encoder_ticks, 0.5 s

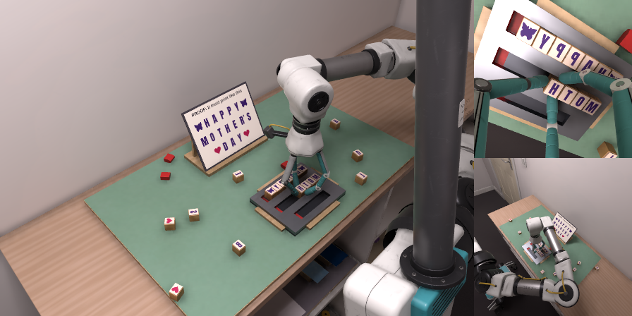R joints 134 53 -99 123 -71 95 -20, 431 -161 39, 0 -5 -100, -2 -100 5, 19, tips 0 -13 198, 15 7 199, -17 8 199. Torso joints 151. Base. Camera 17 447 780, 54 -52 -66, -69 -72 0
3567,2645,923,3447,1245,3125,1824,19,0,-13,198,15,7,199,-17,8,199,151,0,0,2048

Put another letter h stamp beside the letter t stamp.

3567,2645,923,3447,1245,3125,1824,25,0,-16,198,17,9,199,-19,10,200,151,0,0,2048
